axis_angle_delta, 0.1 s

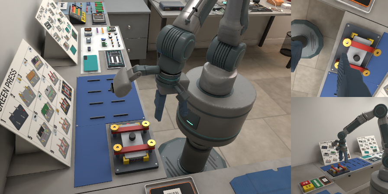R 441 143 166, 5 -1 -100, 97 -25 5, 70. Base. Camera 754 540 657, -41 -65 -64, -87 49 6

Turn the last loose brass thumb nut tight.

position: -0.6 -0.1 1.1; rotation: -0.18 0.98 -0.05 0.5
base: 0.0 0.0 0.0
